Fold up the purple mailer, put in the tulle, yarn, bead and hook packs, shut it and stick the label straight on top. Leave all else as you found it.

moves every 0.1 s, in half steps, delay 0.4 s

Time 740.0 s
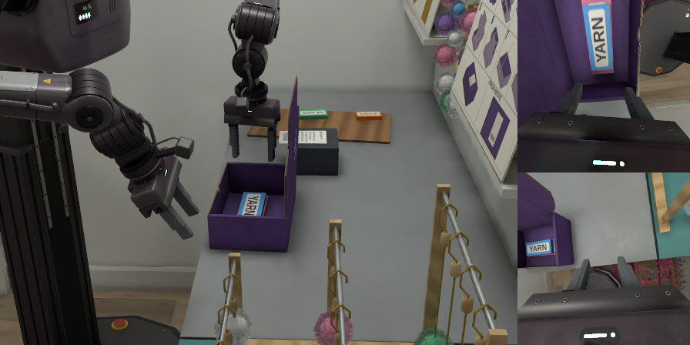C526 R466649514545587519490526404045e366574477 L491659605500600500405500532069e501563668

L522500621500536500500
L534506618500536500500
L545510615502536501500
L554514610502534501500
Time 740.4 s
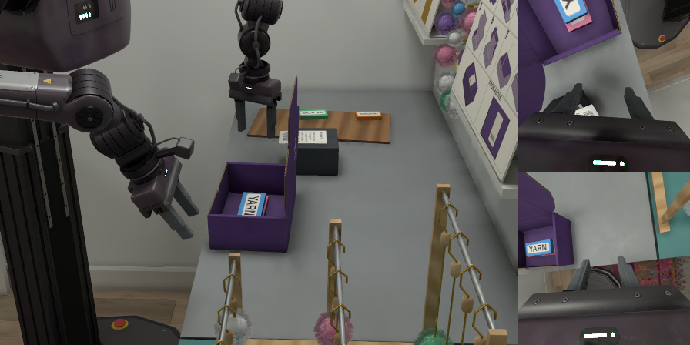C526 R466649513545587519490526404045e366574477 L493657633500600500417500556069e488560696

L560518606503534499500
L562520607501534498500
L561518609500534500500e464502514
L561518609500534500500e481504507
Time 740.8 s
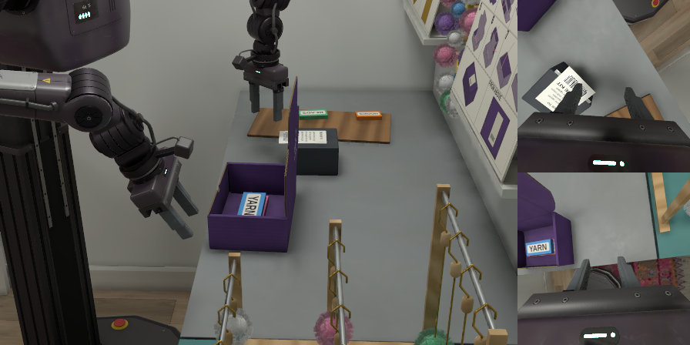C526 R466649514545587519490526404045e366574477 L500658659500600500436500577069e467560714

L559518608503534499500e496502500
L560518606503534499500e509500495
L562518607501536498500
L560518606500536500500
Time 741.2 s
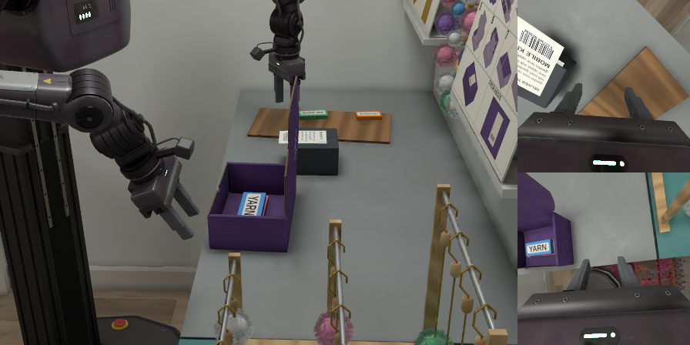C526 R466649513545587519490526404045e366574477 L513661684500600500457500590069e460560718

L557514598501532498500
L536508559503520499500
L512502517
hold
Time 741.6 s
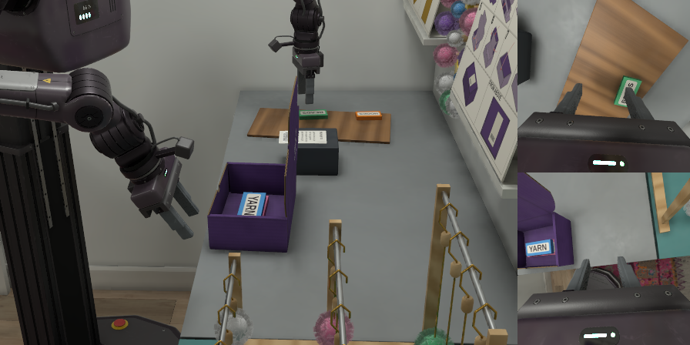C526 R466649513545587519490526404045e366574477 L526665708500600500482500598069e464560716

hold
L500502496
hold
L496518498500498500500
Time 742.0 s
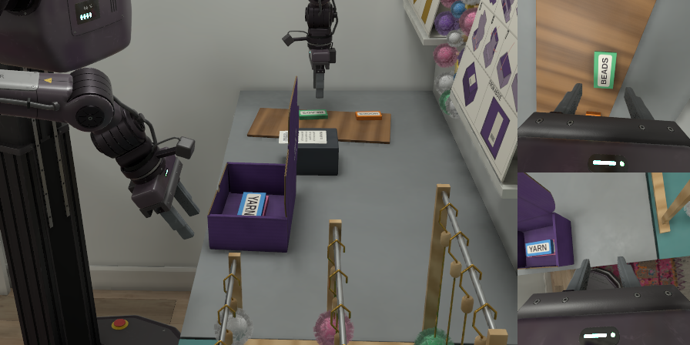C526 R467649513545587519490526404045e366574477 L534667723499600500498500600069e471561712

L491544500500496500500
L488560501500496500500
L489560499500496500500e519510484
L492552498
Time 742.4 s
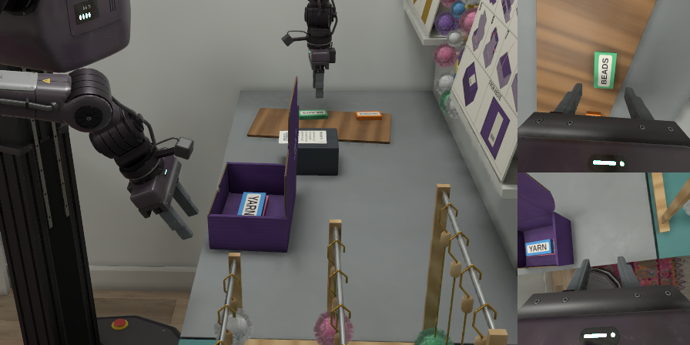C526 R466649513545587519490526404045e366574477 L534667722500600500498500600069e471561712

L497542496
L497532496
hold
hold
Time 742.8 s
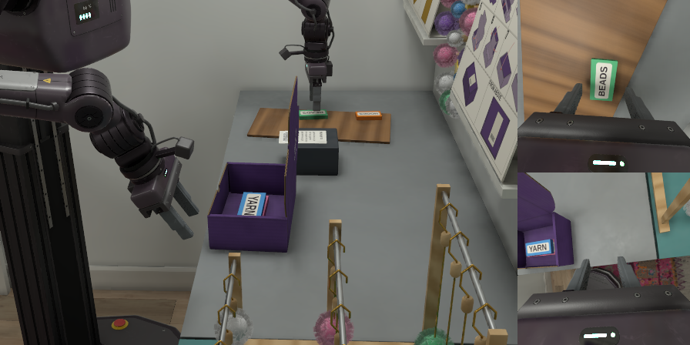C526 R466649513545587519490526404045e366574477 L532678723499600500495500600069e474563710

hold
L499502497500498500470
hold
L500500496500500500500
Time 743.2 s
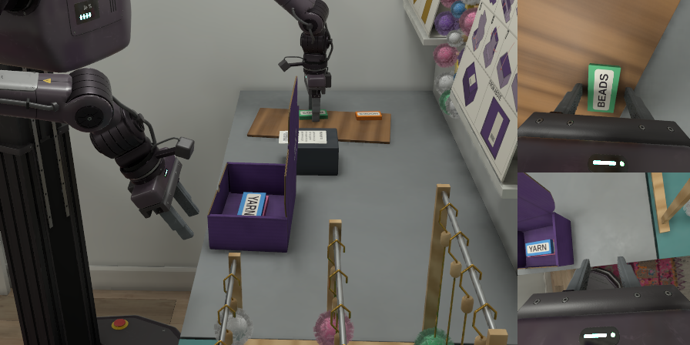C526 R466649513545587519490526404045e366574477 L532685723500600500494500600069e476565707

hold
hold
hold
hold
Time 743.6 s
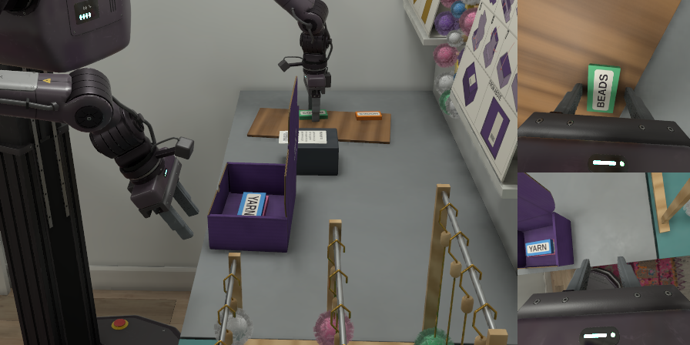C526 R466649513545587519490526404045e366574477 L532685723500600500493500600069e476565708

L501500498500500500494
hold
hold
hold
hold
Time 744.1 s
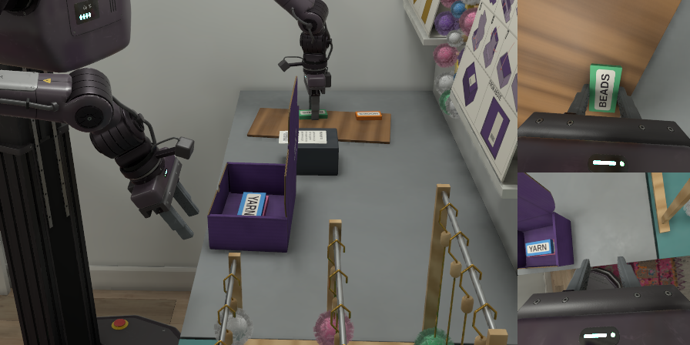C526 R466649513545587519490526404045e366574477 L532685723500600500494500600044e476565708

hold
L497500496
L497498496
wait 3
L500452496
L500402496
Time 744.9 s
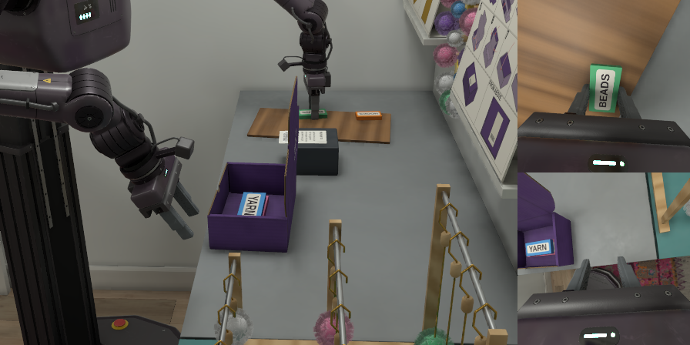C526 R466649513545587519490526404045e366574477 L531684723500600500494500600044e476565708

L494384488500498500500
L485394475499492502500
L469424439499480502500
L454456402499470502500
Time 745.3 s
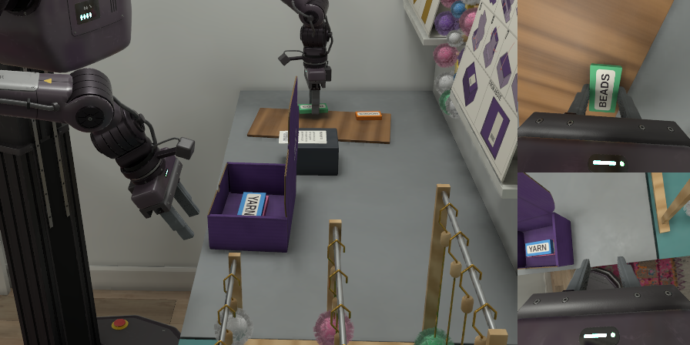C526 R467649513545587519490526404045e366574477 L532677723501600500494500600044e474563710

L445480383501464503500
L442496377499460502500
L441502374499460502500
L440502376499460502500
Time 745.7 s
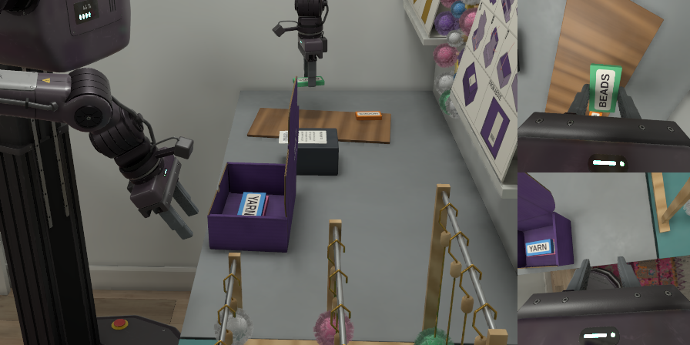C526 R466649513545587519490526404045e366574477 L527657714501600500483500599044e461560718

L440502376499460502500
L442502377499460502500
L444500376500460500500
L445502374500460500500
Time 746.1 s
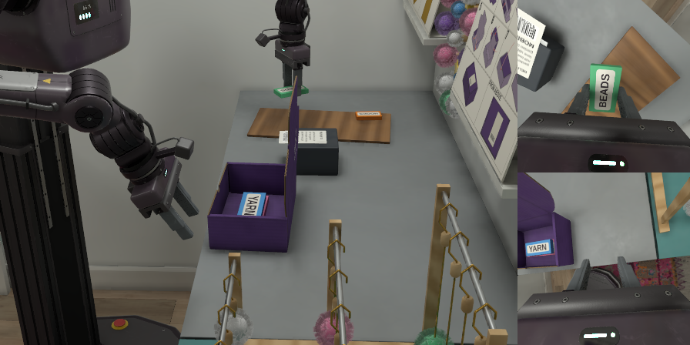C526 R466649513545587519490526404045e366574477 L514655688501600500455500589044e456560720

L452504373499462502500
L462504371499464502500e580496445
L475506366499464502500e590490423
L488506363500466500500
